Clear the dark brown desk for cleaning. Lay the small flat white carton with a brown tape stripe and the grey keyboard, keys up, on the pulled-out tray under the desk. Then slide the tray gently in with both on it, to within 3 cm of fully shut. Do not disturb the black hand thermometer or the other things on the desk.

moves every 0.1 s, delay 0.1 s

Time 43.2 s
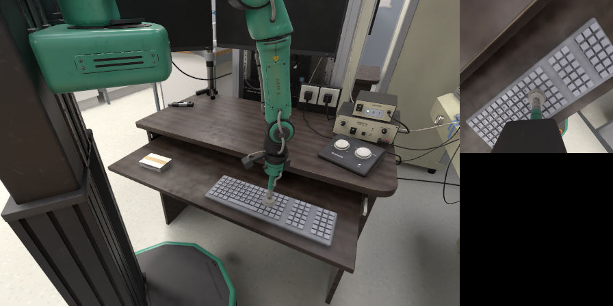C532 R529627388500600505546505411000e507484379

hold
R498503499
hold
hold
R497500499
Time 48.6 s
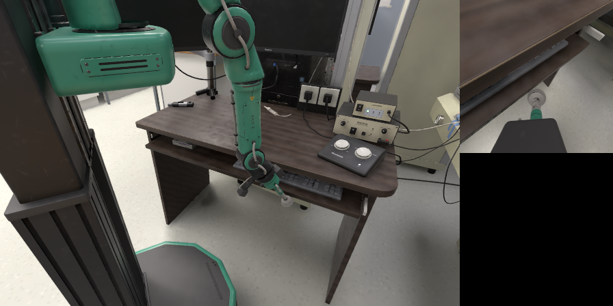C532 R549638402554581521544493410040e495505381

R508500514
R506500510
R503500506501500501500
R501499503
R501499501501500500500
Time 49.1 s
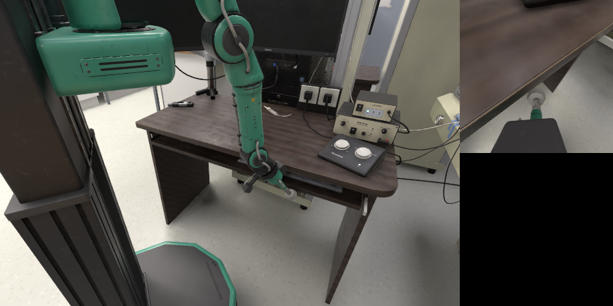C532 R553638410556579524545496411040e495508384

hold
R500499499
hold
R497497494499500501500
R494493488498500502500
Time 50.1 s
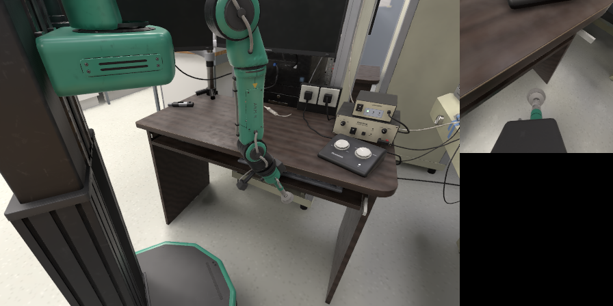C532 R546631396550585517544492410040e497497380

R491491483497500503500
R496496491
R499499497
hold
hold
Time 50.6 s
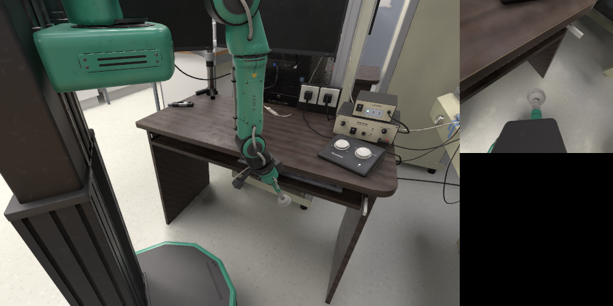C532 R542628390547587514544491411040e497490377

hold
hold
hold
hold
hold
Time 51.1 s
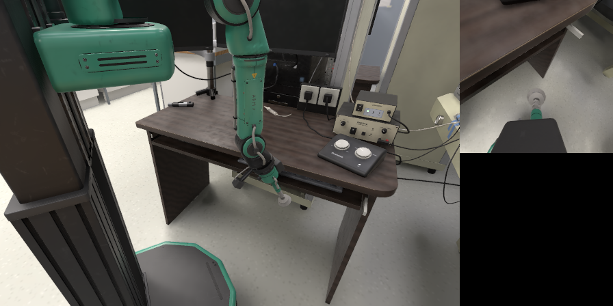C532 R542628390547587514544491411040e497490377

hold
hold
hold
hold
hold
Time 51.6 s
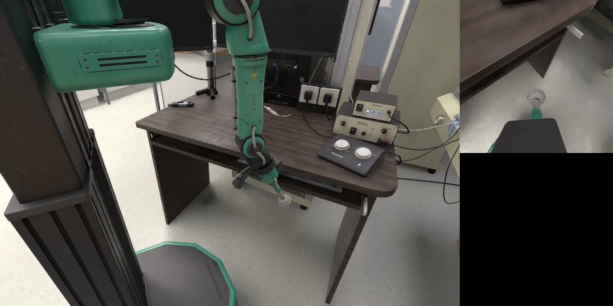C532 R542628390547587514544491411040e497490377

done
